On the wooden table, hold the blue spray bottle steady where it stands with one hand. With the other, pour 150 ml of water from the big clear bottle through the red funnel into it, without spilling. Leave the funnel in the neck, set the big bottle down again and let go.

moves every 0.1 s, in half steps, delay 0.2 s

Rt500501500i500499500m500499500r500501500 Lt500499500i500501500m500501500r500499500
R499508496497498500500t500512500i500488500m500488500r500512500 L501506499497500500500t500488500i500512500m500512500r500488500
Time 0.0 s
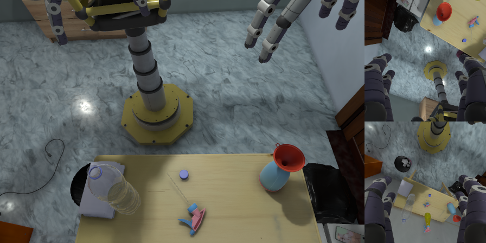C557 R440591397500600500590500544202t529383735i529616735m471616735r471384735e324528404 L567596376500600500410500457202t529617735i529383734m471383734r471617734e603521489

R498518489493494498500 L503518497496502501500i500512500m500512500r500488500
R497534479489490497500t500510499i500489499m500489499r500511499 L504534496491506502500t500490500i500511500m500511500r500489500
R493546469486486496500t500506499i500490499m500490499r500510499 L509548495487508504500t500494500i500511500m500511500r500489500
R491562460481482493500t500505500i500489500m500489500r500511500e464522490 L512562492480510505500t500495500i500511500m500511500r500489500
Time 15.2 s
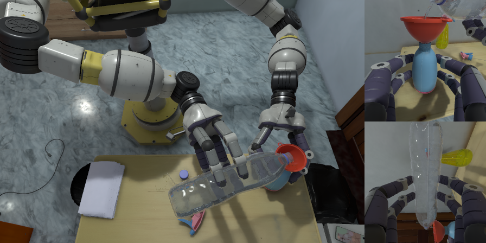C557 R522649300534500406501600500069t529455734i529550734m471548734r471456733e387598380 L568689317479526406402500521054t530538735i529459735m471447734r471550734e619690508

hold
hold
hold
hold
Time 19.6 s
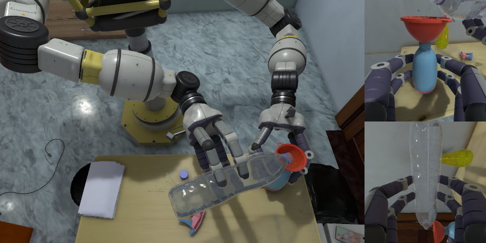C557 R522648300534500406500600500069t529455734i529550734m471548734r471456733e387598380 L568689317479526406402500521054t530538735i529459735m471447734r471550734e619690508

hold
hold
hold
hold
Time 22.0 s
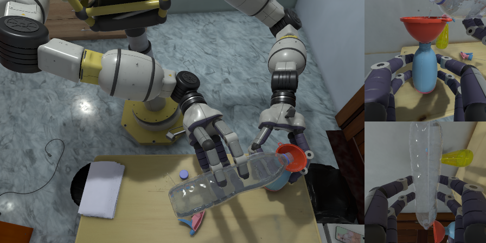C557 R522648300534500406500600500069t529455734i529550734m471548734r471456733e387598380 L568689317479526406402500521054t530538735i529459735m471447734r471550734e619690508

hold
hold
hold
hold
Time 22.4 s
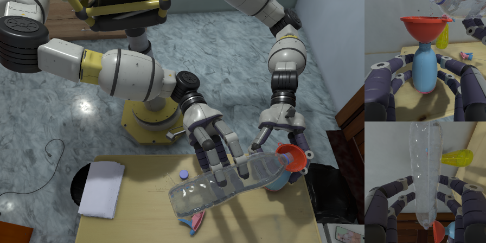C557 R522648300534500406500600500069t529455734i529550734m471548734r471456733e387598380 L568689317479526406402500521054t530538735i529459735m471447734r471550734e619690508

hold
hold
hold
hold
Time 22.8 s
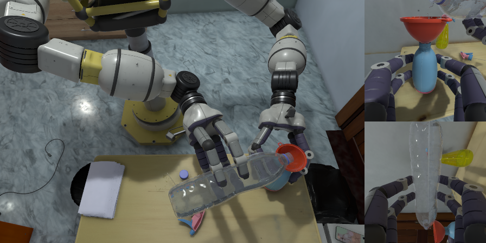C557 R522648300534500406500600500069t529455734i529550734m471548734r471456733e387598380 L568689317479526406402500521054t530538735i529459735m471447734r471550734e619690508

hold
hold
hold
hold
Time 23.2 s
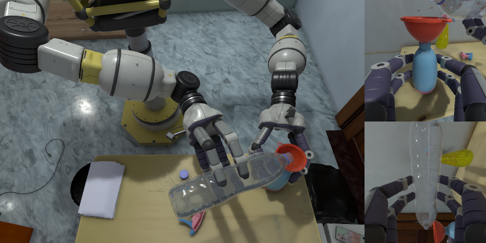C557 R522648300534500406500600500069t529455734i529550734m471548734r471456733e387598380 L568689317479526406402500521054t530538735i529459735m471447734r471550734e619690508

hold
hold
hold
hold
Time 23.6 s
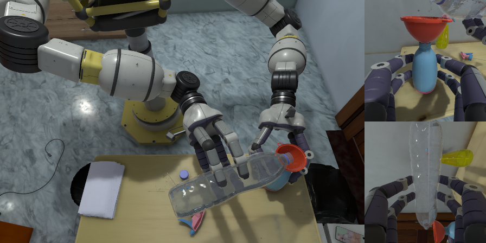C557 R522648300534500406500600500069t529455734i529550734m471548734r471456733e387598380 L568689317479526406402500521054t530538735i529459735m471447734r471550734e619690508

hold
hold
hold
hold
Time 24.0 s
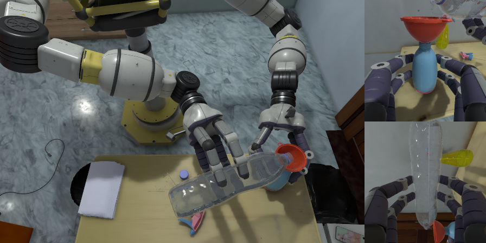C557 R522648300534500406500600500069t529455734i529550734m471548734r471456733e387598380 L568689317479526406402500521054t530538735i529459735m471447734r471550734e619690508

hold
hold
hold
hold
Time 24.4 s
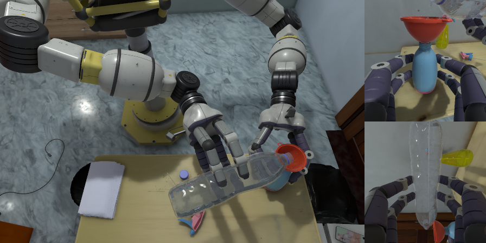C557 R522648300534500406500600500069t529455734i529550734m471548734r471456733e387598380 L568689317479526406402500521054t530538735i529459735m471447734r471550734e619690508

hold
hold
hold
hold
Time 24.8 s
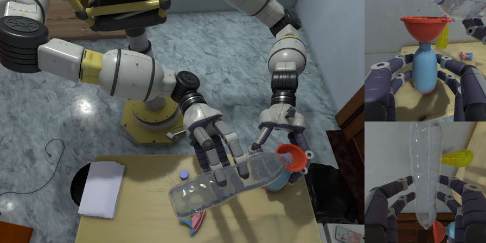C557 R522648300534500406500600500069t529455734i529550734m471548734r471456733e387598380 L568689317479526406402500521054t530538735i529459735m471447734r471550734e619690508

hold
hold
hold
hold
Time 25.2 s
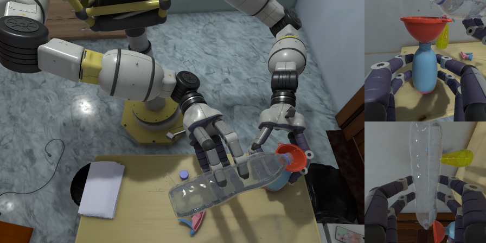C557 R522648300534500406500600500069t529455734i529550734m471548734r471456733e387598380 L568689317479526406402500521054t530538735i529459735m471447734r471550734e619690508

hold
hold
hold
hold
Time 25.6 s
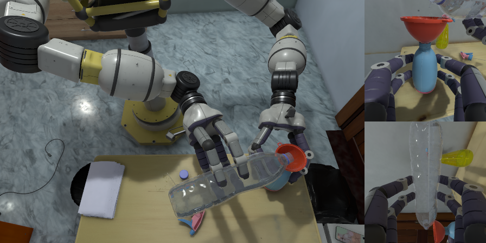C557 R522648300534500406500600500069t529455734i529550734m471548734r471456733e387598380 L568689317479526406402500521054t530538735i529459735m471447734r471550734e619690508

hold
hold
hold
hold
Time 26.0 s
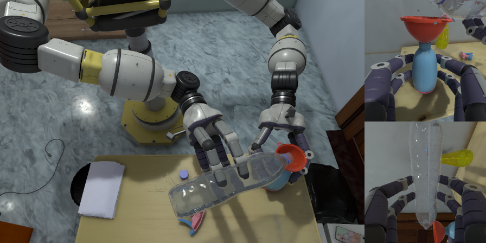C557 R522648300534500406500600500069t529455734i529550734m471548734r471456733e387598380 L568689317479526406402500521054t530538735i529459735m471447734r471550734e619690508

hold
R500496503500500503500
hold
hold
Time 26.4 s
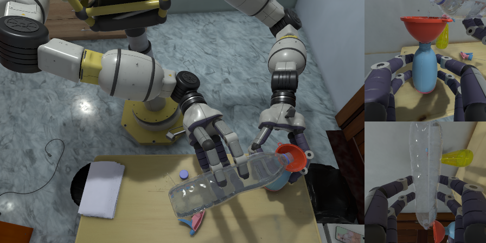C557 R522648300534500406500600500069t529455734i529550734m471548734r471456733e387598380 L568689317479526406402500521054t530538735i529459735m471447734r471550734e619690508

hold
hold
R500496500
hold
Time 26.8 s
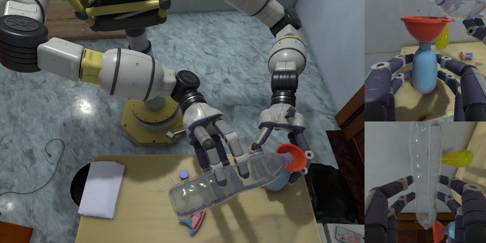C557 R522648300534500406499600500069t529455734i529550734m471548734r471456733e387597381 L568689317479526406402500521054t530538735i529459735m471447734r471550734e619690508

hold
hold
hold
hold
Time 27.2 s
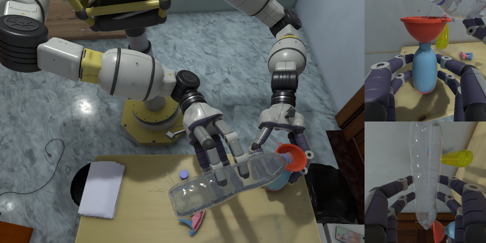C557 R522648300534500406499600500069t529455734i529550734m471548734r471456733e387597381 L568689317479526406402500521054t530538735i529459735m471447734r471550734e619690508

hold
hold
hold
hold
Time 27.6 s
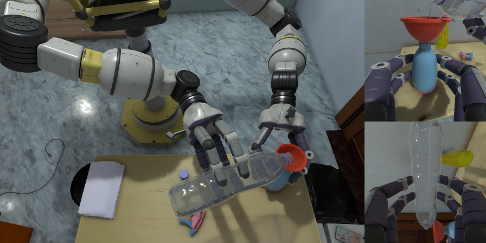C557 R522648300534500406499600500069t529455734i529550734m471548734r471456733e387597381 L568689317479526406402500521054t530538735i529459735m471447734r471550734e619690508

hold
hold
hold
hold
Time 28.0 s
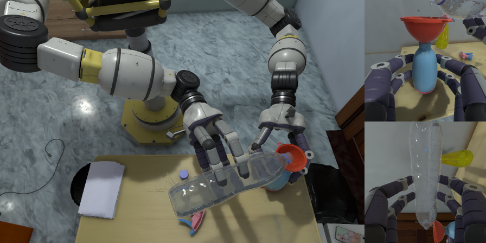C557 R522648300534500406499600500069t529455734i529550734m471548734r471456733e387597381 L568689317479526406402500521054t530538735i529459735m471447734r471550734e619690508

hold
hold
hold
hold
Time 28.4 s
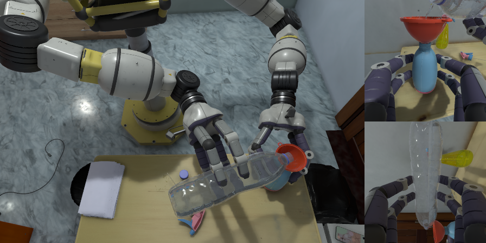C557 R522648300534500406499600500069t529455734i529550734m471548734r471456733e387597381 L568689317479526406402500521054t530538735i529459735m471447734r471550734e619690508

hold
hold
hold
hold
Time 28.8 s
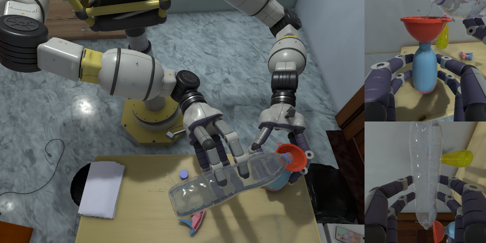C557 R522648300534500406499600500069t529455734i529550734m471548734r471456733e387597381 L568689317479526406402500521054t530538735i529459735m471447734r471550734e619690508

hold
hold
hold
hold
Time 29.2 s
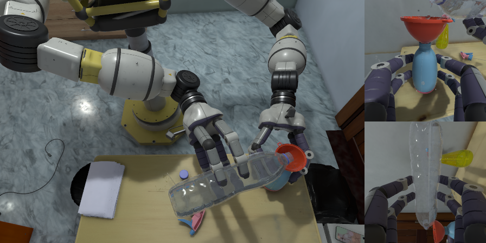C557 R522648300534500406499600500069t529455734i529550734m471548734r471456733e387597381 L568689317479526406402500521054t530538735i529459735m471447734r471550734e619690508

hold
R500496500499500501500
hold
hold
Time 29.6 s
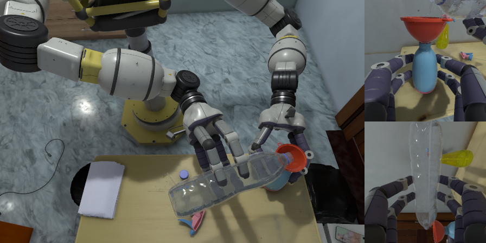C557 R522648300534500406499600500069t529455734i529550734m471548734r471456733e387597381 L568689317479526406402500521054t530538735i529459735m471447734r471550734e619690508

hold
hold
hold
Li500506498m501505499r501496499
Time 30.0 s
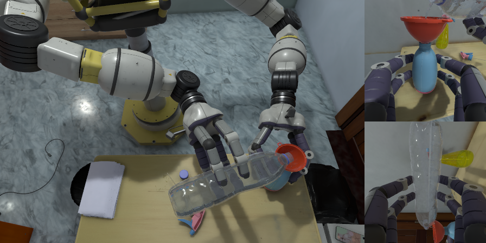C557 R522648300534500406498600499069t529455734i529550734m471548734r471456733e387597381 L568689317479526406402500521054t530538735i529459735m471447734r471550734e619690508

Lr501496499
Lr501496499
Lr501496500
Lr501496500
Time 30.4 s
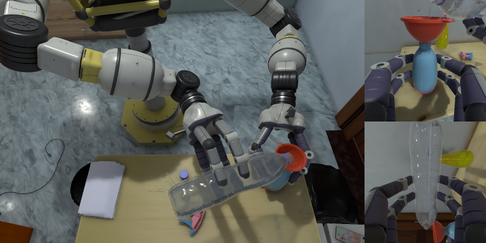C557 R522648300534500406498600499069t529455734i529550734m471548734r471456733e387597381 L568689317479526406402500521054t530538735i529459734m471447734r471550734e619690508

Lr501496500
Lr501496499
Li500505499r501496499
Lr501496499
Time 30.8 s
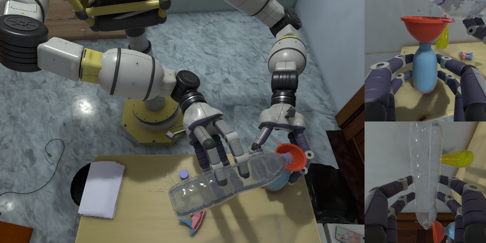C557 R522648300534500406498600499069t529455734i529550734m471548734r471456733e387597381 L568689317479526406402500521054t530538735i529459734m471447734r471551735e619690508

Lr501496499
Lr501496499
Lr501496499
Lr501496500
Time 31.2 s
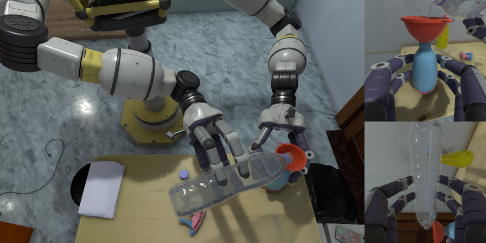C557 R522648300534500406498600499069t529455734i529550734m471548734r471456733e387597381 L568689317479526406402500521054t530538735i529459734m471447734r471551734e619690508

Lr501496500
Lr501496500
Lm501505500r501496499
Lm501505500r501496499
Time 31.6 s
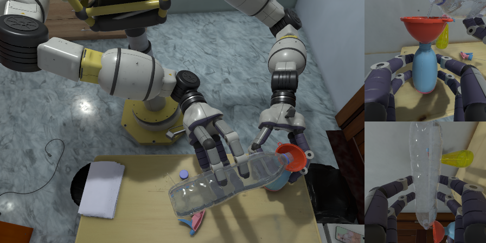C557 R522648300534500406498600499069t529455734i529550734m471548734r471456733e387597381 L568689317479526406402500521054t530538735i529459734m471447734r471551734e619690508

Lm501505500r501496499
Lr501496499
Lm501505499r501496499
Lm501505499r501496499
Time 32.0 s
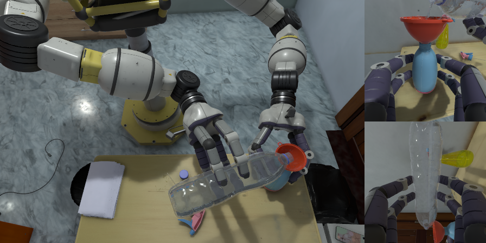C557 R522648300534500406498600499069t529455734i529550734m471548734r471456733e387597381 L568689317479526406402500521054t530538735i529459734m471447735r471550734e619690508

Lm501505499r501496499
Lr501496500
Lr501496500
Lr501496500
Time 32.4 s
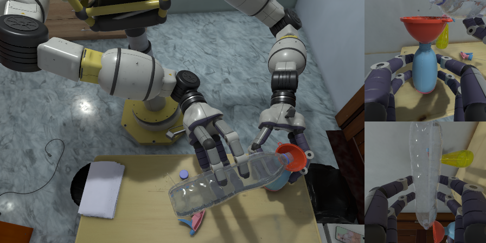C557 R522648300534500406498600499069t529455734i529550734m471548734r471456733e387597381 L568689317479526406402500521054t530538735i529459734m471447734r471551734e619690508

Lr501496499
Lm501505500r501496499
Lm501505500r501496499
R500502500502500496500 Lr501496500
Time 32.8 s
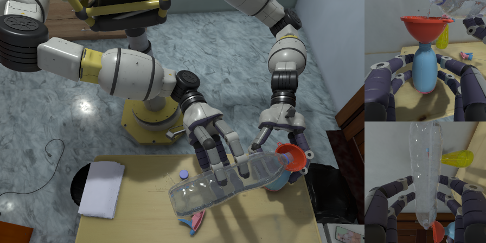C557 R522648300534500406498600499069t529455734i529550734m471548734r471456733e387597381 L568689317479526406402500521054t530538735i529459734m471447734r471551734e619690508

R499506499503500492500 Lm501505499r501496499
R497510500504500486500 Lm501505499r501496499
R499514501505500482500 Lm501505499r501496499
R503520503507500478500 Lm501505499r501496499
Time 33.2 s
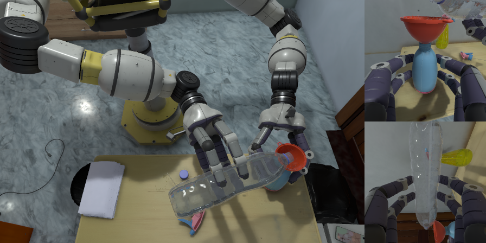C557 R522649300534500406502600501069t529455734i529550734m471548734r471456733e387598380 L568689317479526406402500521054t530538735i529459734m471447735r471551734e619690508

R500520500508500474500 Lr501496500
R493512501509500471500 Lr501496500
R480500502510500469500 Lm501505500r501496500
R473494503512500468500e461522487 Lm501505500r502496499
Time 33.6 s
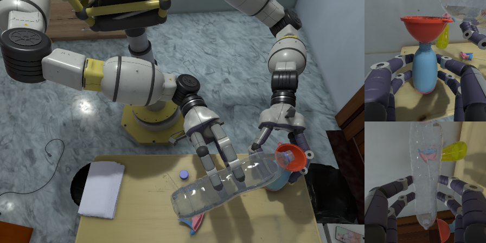C557 R522653300533500406521598508069t529455734i529550734m471548734r471456733e385606379 L568689317479526406402500521054t530538735i529459734m471448734r471551734e619690508

R463494501510500467500e458518487 Lm501505500r502496499
R459494499509502468500 Lm501505499r502496499
R455496501507502469500 Lm501505499r502496499
R452498500507504469500 Lm501505499r502496499
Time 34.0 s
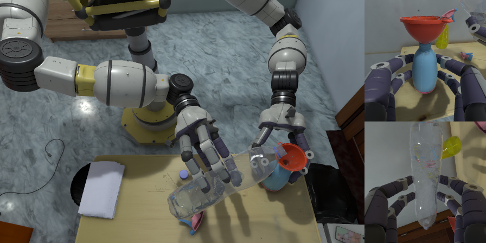C557 R515652300533501406545588516069t530455734i529550734m471548734r471456733e378612376 L568689317479526406402500521054t530538735i529459734m471447735r471551734e619689508

R445498501509504468500 Lm501505499r502496499
R443498500507504469500 Lr502496500
R439498498507506469500e447526492 Lr502496500
R436498498507506469500 Lm501505500r502496500
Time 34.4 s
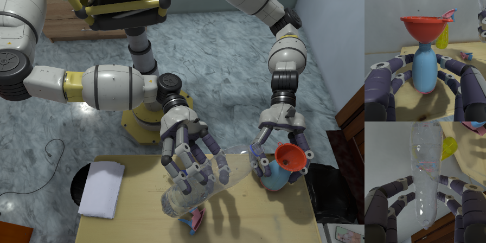C557 R504652300531501405565572522069t530455734i529550734m471548734r471456733e366619374 L568689317479526406402500522054t530538735i529459734m471447734r471551734e618689508

R433500501507506469500 Lm501505499r502496499
R431500501506508471500 Lm501505499r502496499
R426504502507508469500e442538501 Lm501505499r502496499
R425506500506508468500e440534503 L500500500m501505500r502496500
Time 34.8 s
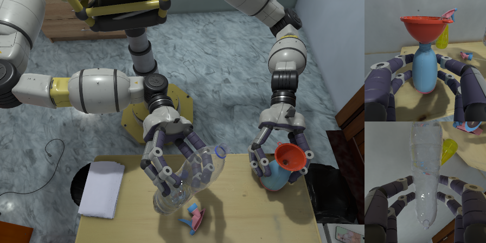C557 R491652300528501404582552524069t530455734i529550734m471548734r471456733e354626372 L568689317479526406402500522054t530538735i529459734m471447734r471550734e619689508

R424506499504508469500 Lm501505500r502496500
R422508500504508472500 Lm501505500r502496500
R425510500503508473500 Lm501505499r502496499
R423510502503508473500e443534511 Lm501505499r502496499
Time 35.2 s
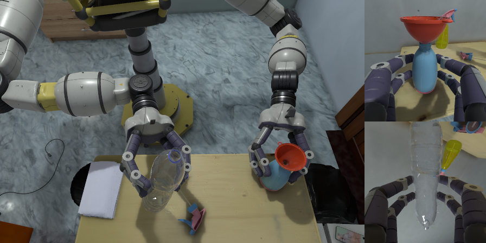C557 R474654300524501403593530523069t530455734i529550734m471548734r471456734e340634373 L568689317479526406402500522054t530538735i529459734m471447735r471551734e619689508

R423516502503508476500e441530513 Lm501505499r502496499
R425516500502506479500e443526514 Lr502496500
R431522501501506483500e444528516 Lm501505500r502496500
R436524498501504489500e450526516 Lm501505500r502496500
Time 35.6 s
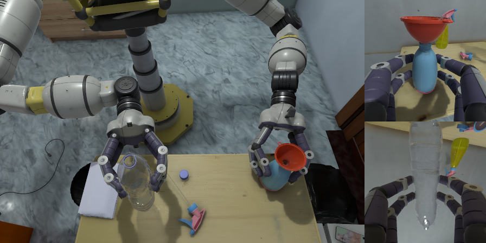C557 R458657300519501402598510519069t530455734i529549734m471547734r471456734e326642375 L568689317479526406402500522054t530538735i529459734m471447734r471550734e619689508

R445528499500504494500e457522515 Lm501505499r502496499
R457526501500502497500e465514512 Li501505499m501505499r502496499
R469526501499502499500e474512510 Li501505499m501505499r502496499
R476528500e484514509 Li501505499m501505499r502496499
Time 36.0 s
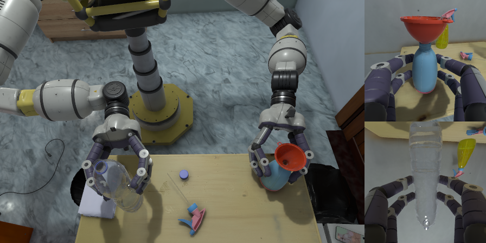C557 R445663300518500402598502518069t530454734i529549734m471547734r471456734e314647379 L568689317479526406402500522054t530538735i529459734m471447735r471550734e619689508

R486526499t500515496m500477495e494512505 Li501505499r502496500
R494516500e500508503 Li501505499m501505500r502496500
R499512501e501506501 Li501505499m501505500r502496500
Li501505499m501505500r502496499
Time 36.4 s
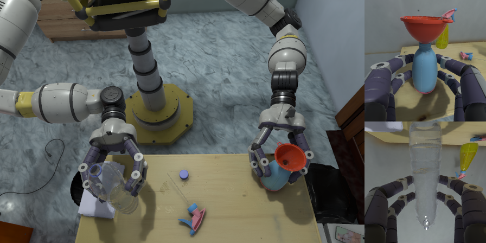C557 R440668300517499401598501517069t530454734i529549734m471547734r471456734e309650381 L568689317479526406402500521054t530538735i529459734m471447734r471551734e619689508

Li501505499m501505499r502496499
R500502500 Li501505499m501505499r502496499
Li501505499m501505499r502496499
R500504500t500508498i500487498m500487498r500512498 Lt500498500i500503500m500503500r501498500
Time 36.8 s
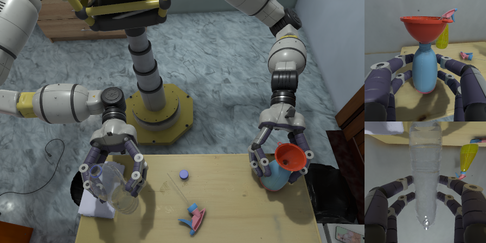C557 R440669300517499401599501517069t530454734i529549734m471547734r471456734e309650381 L568689317479526406402500521054t530538735i529459734m471447735r471550734e619689508

Rt500501500i500499500m500499500r500501500 Lt500499500i500501500m500501500r500499500
Rt500498500i500502500m500502500r500498500 Lt500502500i500498500m500498500r500502500
Rt500497500i500504500m500504500r500497500 Lt500504500i500496500m500496500r500504500
Rt500491500i500508500m500508500r500490500 Lt500514500i500489500m500491500r500509500
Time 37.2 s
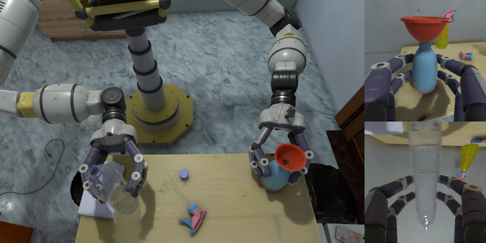C557 R440669300517499401599501517072t530453734i529550734m471548734r471454734e310651381 L568689317479526406402500521055t530539735i529458735m471447735r471551734e619689508

Rt500477500i500522500m500522500r500476500 Lt500526499i500478500m500480500r500520500
Rt500466499i500526500m500526500r500464499 Lt500523499i500479500m500483500
Rt500479500i500518500m500520500r500476500 Lm500492500r500509500
Rt500493500m500509500r500491500 L500500500t500504500m500503500r500499500
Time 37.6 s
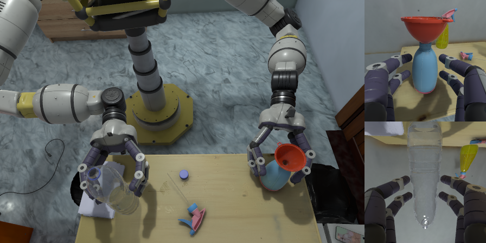C557 R440670300517500401599502517104t530435735i529565735m471563735r471437735e310651381 L568689317479526406402500521091t530559735i529443735m471433735r471565735e618689508

Rt500503500i500501500r500502500
Lr500497500
Rr500502500
hold
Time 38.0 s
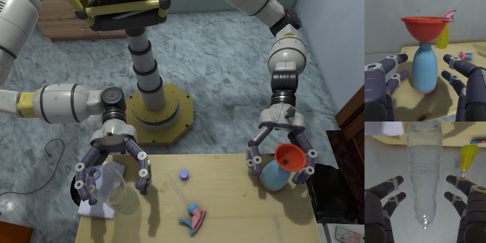C557 R440670300517500401599502517130t530422734i529577735m471577735r471421734e310651381 L568689317479526406402500521108t530567734i529434735m471432735r471568735e618689508

hold
R500500506 L501498504
R498500515 L502496514
R496498528 L506492527
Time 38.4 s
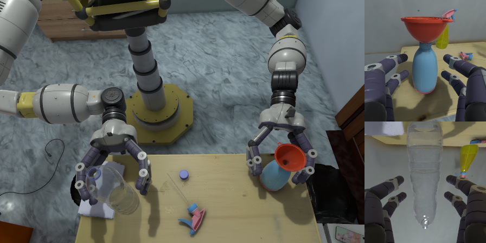C557 R440670300517500401599502517129t530423734i529577735m471577735r471422734e309651381 L568689317479526406402500521108t530567734i529434735m471432735r471567735e618689508

R494498538 L511486539
R492496551e494504503 L512482552
R490492563e496502501 L515474562
R488484573e497504503 L516466572
